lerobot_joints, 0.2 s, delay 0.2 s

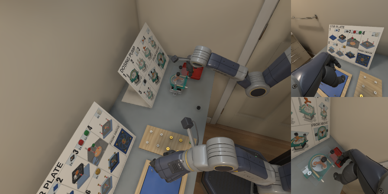R joints -17 31 2 86 -41 -109 71, 512 -212 952, 0 0 -100, 29 -96 0, 30, tips 15 24 124, 24 69 126, 6 69 125, -10 41 66, -22 39 60. L joints 5 14 8 118 -4 -86 44, 497 284 1017, 37 -31 -88, -64 -77 0, 15, tips 15 -26 124, 15 -68 125, 6 -43 74, -10 -40 66, -21 -39 59. Torso joints 654. Base. Camera 422 451 1635, 30 -51 -81, -92 -38 -9
{"right_j1.pos": -16.7, "right_j2.pos": 30.9, "right_j3.pos": 2.4, "right_j4.pos": 85.9, "right_j5.pos": -41.2, "right_j6.pos": -109.4, "right_j7.pos": 71.1, "right_grip.pos": 31, "right_thumb_x.pos": 14.8, "right_thumb_y.pos": 24.2, "right_thumb_z.pos": 124.5, "right_index_x.pos": 23.9, "right_index_y.pos": 69.5, "right_index_z.pos": 125.6, "right_middle_x.pos": 6.1, "right_middle_y.pos": 69.2, "right_middle_z.pos": 125.4, "right_ring_x.pos": -9.8, "right_ring_y.pos": 40.6, "right_ring_z.pos": 65.9, "right_little_x.pos": -21.5, "right_little_y.pos": 38.7, "right_little_z.pos": 59.7, "left_j1.pos": 5.3, "left_j2.pos": 13.9, "left_j3.pos": 8.5, "left_j4.pos": 118.0, "left_j5.pos": -4.5, "left_j6.pos": -86.1, "left_j7.pos": 44.0, "left_grip.pos": 16, "left_thumb_x.pos": 14.7, "left_thumb_y.pos": -25.5, "left_thumb_z.pos": 124.4, "left_index_x.pos": 14.9, "left_index_y.pos": -68.3, "left_index_z.pos": 125.0, "left_middle_x.pos": 6.3, "left_middle_y.pos": -43.0, "left_middle_z.pos": 74.0, "left_ring_x.pos": -10.2, "left_ring_y.pos": -40.1, "left_ring_z.pos": 65.9, "left_little_x.pos": -21.2, "left_little_y.pos": -39.1, "left_little_z.pos": 59.3, "t1.pos": 653.9, "forward.pos": 0.0, "left.pos": 0.0, "turn_left.pos": 0.0}

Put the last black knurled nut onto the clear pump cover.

{"right_j1.pos": -17.0, "right_j2.pos": 21.7, "right_j3.pos": -0.2, "right_j4.pos": 96.9, "right_j5.pos": -36.3, "right_j6.pos": -102.9, "right_j7.pos": 59.2, "right_grip.pos": 32, "right_thumb_x.pos": 14.5, "right_thumb_y.pos": 23.6, "right_thumb_z.pos": 124.6, "right_index_x.pos": 23.8, "right_index_y.pos": 69.7, "right_index_z.pos": 125.2, "right_middle_x.pos": 6.0, "right_middle_y.pos": 69.5, "right_middle_z.pos": 125.3, "right_ring_x.pos": -9.8, "right_ring_y.pos": 40.6, "right_ring_z.pos": 66.0, "right_little_x.pos": -21.2, "right_little_y.pos": 39.2, "right_little_z.pos": 59.3, "left_j1.pos": 5.3, "left_j2.pos": 13.9, "left_j3.pos": 8.5, "left_j4.pos": 118.0, "left_j5.pos": -4.5, "left_j6.pos": -86.1, "left_j7.pos": 44.0, "left_grip.pos": 16, "left_thumb_x.pos": 14.6, "left_thumb_y.pos": -25.3, "left_thumb_z.pos": 124.4, "left_index_x.pos": 14.7, "left_index_y.pos": -67.0, "left_index_z.pos": 124.9, "left_middle_x.pos": 6.3, "left_middle_y.pos": -43.2, "left_middle_z.pos": 74.3, "left_ring_x.pos": -10.3, "left_ring_y.pos": -40.1, "left_ring_z.pos": 65.7, "left_little_x.pos": -21.6, "left_little_y.pos": -38.9, "left_little_z.pos": 59.4, "t1.pos": 653.9, "forward.pos": -0.2, "left.pos": 0.0, "turn_left.pos": 0.0}
